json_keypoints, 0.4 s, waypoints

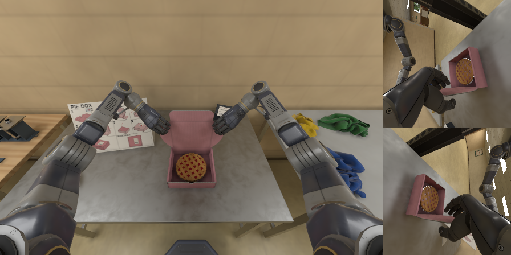R 592 -144 227, 30 47 -83, -85 53 0, 39, tips 15 20 124, 21 74 125, 4 74 125, -12 74 121, -27 77 110. L 593 146 227, 30 -47 -83, 85 53 0, 39, tips 15 -20 124, 21 -73 126, 4 -74 125, -12 -74 122, -27 -76 109. Base. Head 0 45. Camera 117 0 712, 70 0 -71, 0 -100 0
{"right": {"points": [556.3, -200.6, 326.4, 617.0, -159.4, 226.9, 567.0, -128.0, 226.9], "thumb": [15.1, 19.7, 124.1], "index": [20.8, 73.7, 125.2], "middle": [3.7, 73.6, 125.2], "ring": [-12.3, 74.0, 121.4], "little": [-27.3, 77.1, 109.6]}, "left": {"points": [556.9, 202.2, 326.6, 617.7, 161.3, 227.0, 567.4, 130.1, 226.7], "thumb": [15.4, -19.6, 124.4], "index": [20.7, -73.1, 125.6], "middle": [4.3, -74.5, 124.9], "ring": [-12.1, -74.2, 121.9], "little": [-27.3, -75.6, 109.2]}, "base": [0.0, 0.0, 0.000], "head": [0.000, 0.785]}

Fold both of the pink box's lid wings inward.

{"right": {"points": [547.7, -200.7, 326.1, 603.2, -156.3, 226.6, 563.6, -131.4, 226.6], "thumb": [15.1, 24.8, 124.0], "index": [20.8, 67.0, 125.2], "middle": [3.8, 65.6, 125.2], "ring": [-12.3, 67.8, 121.3], "little": [-27.4, 71.9, 109.6]}, "left": {"points": [547.7, 202.4, 326.4, 602.4, 157.8, 226.7, 563.9, 133.9, 226.6], "thumb": [15.4, -26.4, 124.4], "index": [20.7, -63.6, 125.6], "middle": [4.3, -68.1, 124.9], "ring": [-12.0, -65.1, 121.9], "little": [-27.4, -67.7, 109.2]}}
